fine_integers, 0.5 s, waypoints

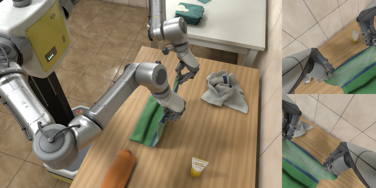R 661 -115 234, -23 7 -97, 97 0 -23, 0, tips 17 42 135, 26 54 136, 5 54 135, -11 51 131. L 672 67 234, -24 -5 -97, -97 11 23, 0, tips 17 -41 135, 26 -54 136, 2 -52 134, -11 -49 131. Base. Camera 742 -630 990, -22 59 -78, 95 32 -3
66145,-11533,23381,-20771,-20525,1701,0,1712,4237,13496,2600,5384,13566,461,5401,13538,-1146,5142,13090,67239,6669,23397,19544,-21769,-1853,0,1700,-4149,13466,2588,-5428,13579,238,-5229,13397,-1131,-4876,13065,0,0,0

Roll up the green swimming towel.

58371,-11130,26222,-20392,-19655,2783,0,2387,8692,11005,1835,2943,12300,486,4148,12782,-1146,5167,13128,59416,7033,26246,19231,-20857,-3031,0,2323,-8474,10999,1791,-2895,12235,538,-4188,12823,-1121,-5176,13154,-2,0,0
